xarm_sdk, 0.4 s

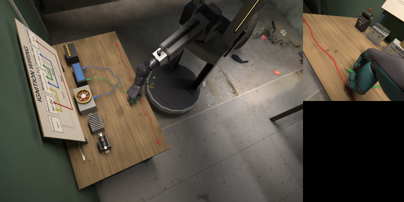R 642 -15 840, -7 21 -98, 100 0 -7, 3, tips 18 32 104, 18 63 105, 6 36 87, -9 31 79, -18 32 70. Base. Camera 1075 289 2019, -39 -18 -91, -66 74 14
arm.set_servo_cartesian([642.1, -15.0, 840.3, -175.9, -12.0, 89.2])
arm.set_gripper_position(24)
arm.move_thumb(17.7, 32.2, 103.7)
arm.move_index(18.1, 63.4, 104.5)
arm.move_middle(6.2, 36.2, 86.5)
arm.move_ring(-8.5, 31.3, 78.6)
arm.move_little(-17.8, 32.0, 70.0)
base.move(0.0, 0.0, 0.0)

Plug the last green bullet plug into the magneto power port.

arm.set_servo_cartesian([644.4, -17.0, 829.1, -175.9, -12.1, 87.1])
arm.set_gripper_position(23)
arm.move_thumb(17.6, 32.2, 103.7)
arm.move_index(18.1, 63.1, 104.4)
arm.move_middle(6.1, 36.4, 86.8)
arm.move_ring(-8.5, 31.2, 78.1)
arm.move_little(-17.5, 32.0, 69.8)
